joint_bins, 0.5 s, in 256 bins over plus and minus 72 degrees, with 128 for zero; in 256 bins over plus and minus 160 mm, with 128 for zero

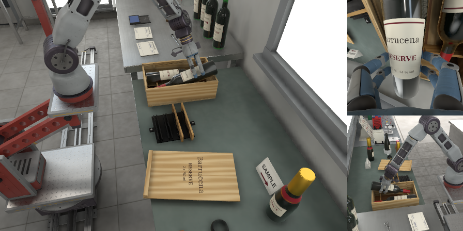R joints -10 34 111 -54 34 -29, 852 -7 135, 30 -40 -87, 14 92 -37, 69, tips 19 -40 147, 18 44 147, -18 44 147, -18 -40 147. Torso joints 443. Base. Camera 537 -917 835, 14 67 -73, 98 -20 1

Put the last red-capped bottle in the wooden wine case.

128 133 116 134 136 119 110 128 128 128 128 129 128 128 129 128 128 128 128 128 128 128 128
